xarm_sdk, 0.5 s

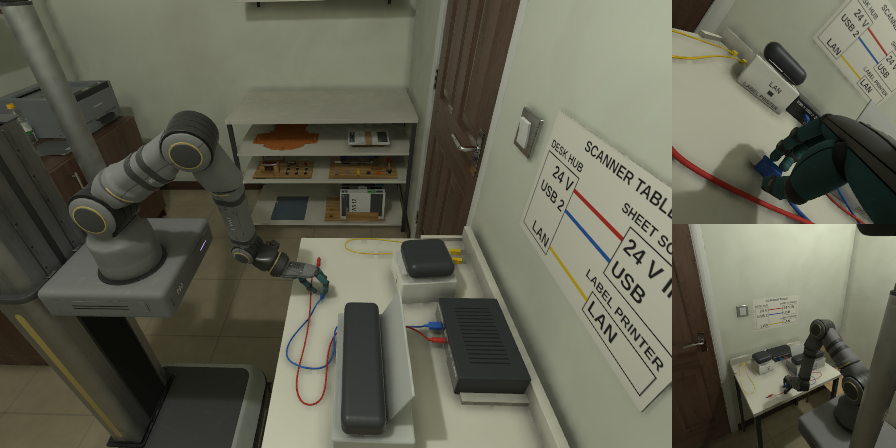R 485 52 804, 37 0 -93, 91 -20 36, 15, tips 13 25 105, 21 54 106, 6 52 104. Base. Camera 573 -597 1494, -5 81 -59, 100 4 -2
arm.set_servo_cartesian([485.0, 52.0, 803.8, 158.6, -4.3, 79.5])
arm.set_gripper_position(158)
arm.move_thumb(13.0, 25.4, 104.6)
arm.move_index(20.5, 53.6, 105.5)
arm.move_middle(5.5, 52.4, 104.2)
base.move(0.0, 0.0, 0.0)

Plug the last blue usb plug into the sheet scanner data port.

arm.set_servo_cartesian([497.0, 48.8, 793.4, 168.4, -4.7, 78.2])
arm.set_gripper_position(165)
arm.move_thumb(12.9, 25.5, 104.6)
arm.move_index(19.6, 53.0, 105.6)
arm.move_middle(5.5, 52.9, 105.1)
